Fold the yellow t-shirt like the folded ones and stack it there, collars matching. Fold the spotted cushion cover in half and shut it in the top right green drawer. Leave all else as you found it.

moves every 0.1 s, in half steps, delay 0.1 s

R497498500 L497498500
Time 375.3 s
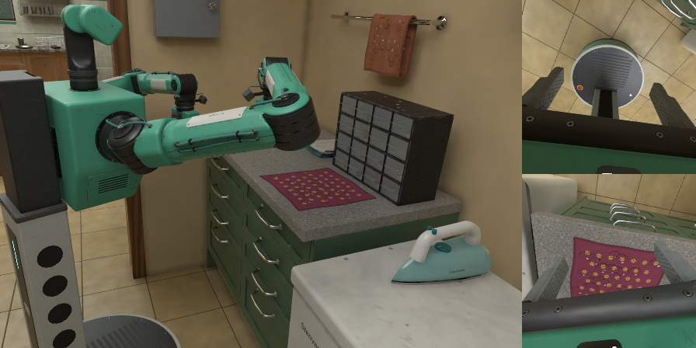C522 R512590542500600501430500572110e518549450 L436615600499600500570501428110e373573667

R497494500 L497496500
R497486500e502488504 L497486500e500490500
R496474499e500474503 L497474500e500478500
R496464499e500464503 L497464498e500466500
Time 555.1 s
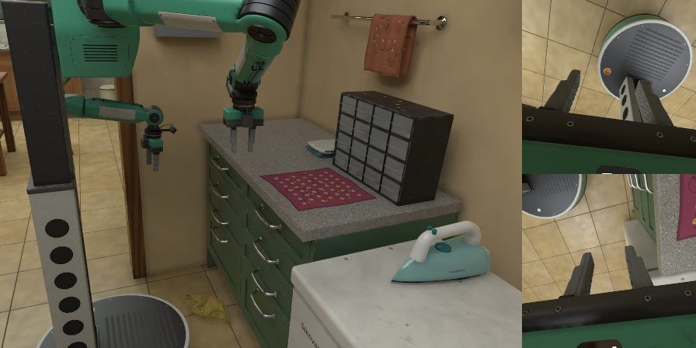C522 R490596535500600500594500534040e504497455 L393653635492600497555502417071e311580610

hold
hold
R490498497 L512494514501502498497
R483498493 L528490530501504498493
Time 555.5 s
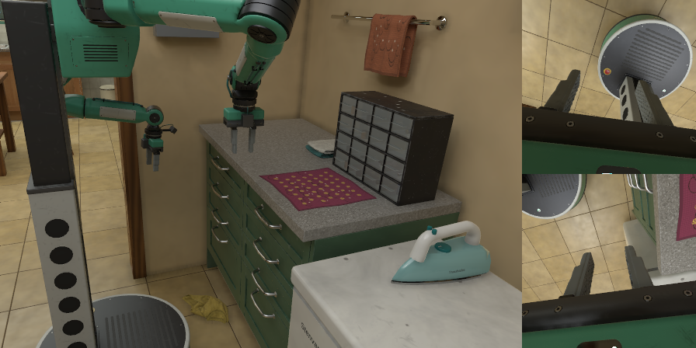C522 R491596536500600500594500534040e504497455 L394653635492600497555502417071e311580610

R480498490 L541486542500506497500
R477498491 L548484550501508496496
R474498491 L555482557502510494500
R473498490 L558480560501510496496
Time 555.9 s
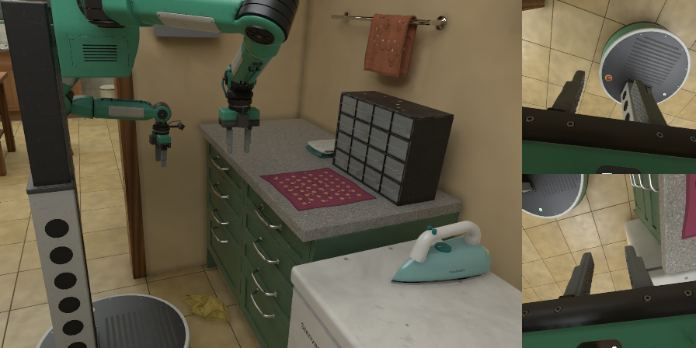C522 R487596534500600500594500534040e503498453 L402651644494600498552501414060e318584617

R470498490 L560478561501510496500
R471498489 L561480559502510494496
R473498490 L556482556502510497500
R475498490 L552482550502508497500
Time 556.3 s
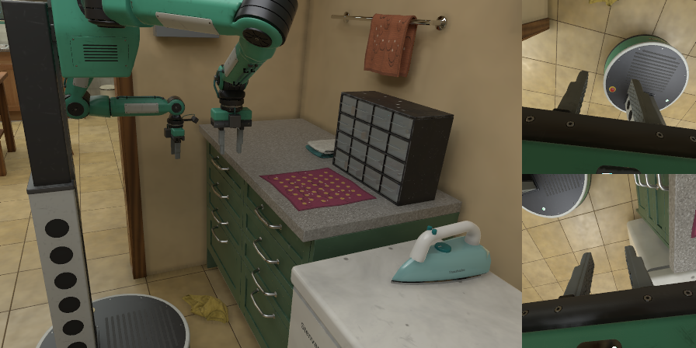C522 R481596532500600500594500534040e502499452 L416647657498600499545500411052e329587628

R477498491 L544484545501506496500
R483500493 L534488535501506496500
R488500496 L519492519
R494498498 L504496505500500500497
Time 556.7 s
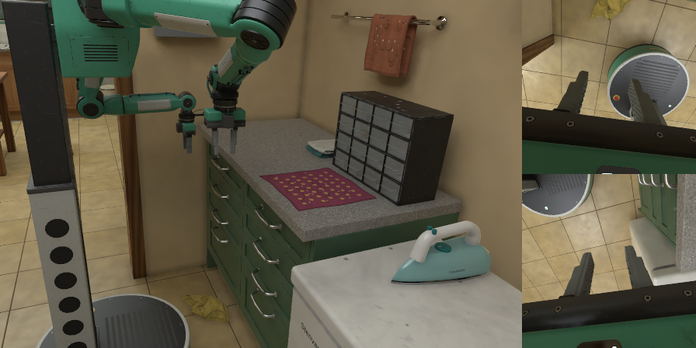C522 R477596530500600500594500534040e501500450 L426644666500600500540500408052e338588636

L497498500500500500497
hold
hold
hold
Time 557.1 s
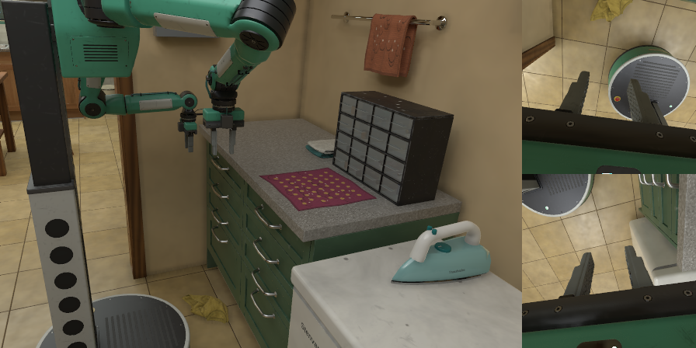C522 R477596530500600500594500534040e501500450 L427644667500600500539500408049e339588637

hold
hold
R496500502
hold
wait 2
